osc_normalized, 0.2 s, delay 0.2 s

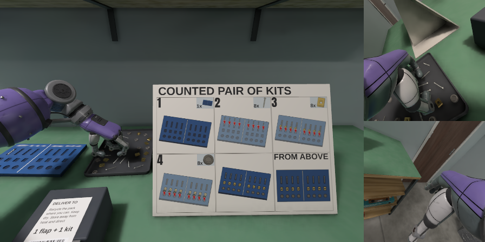R 332 -398 239, 18 0 -98, 98 0 18, 96, tips 15 -12 123, 21 106 124, 4 106 125, -13 107 122. L 342 518 33, 3 -3 -100, -71 70 -4, 22, tips 17 -21 106, 17 -72 108, 6 -44 74, -10 -40 66. Base. Head 45 27. Camera 194 65 369, 63 63 -45, 71 -71 0

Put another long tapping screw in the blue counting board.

[0.000, 0.000, 0.000, 0.000, 0.000, 0.000, -1.00, 0.000, 0.000, 0.000, 0.000, 0.000, 0.000, 0.000, 0.000, 0.000, 0.000, 0.000, 0.000, -0.036, -0.044, -0.068, 0.009, 0.010, -0.002, 0.55, 0.000, 0.000, 0.000, 0.000, 0.000, 0.000, 0.000, 0.000, 0.000, 0.000, 0.000, 0.000, 0.000, 0.000, 0.000, 0.000, 0.000]
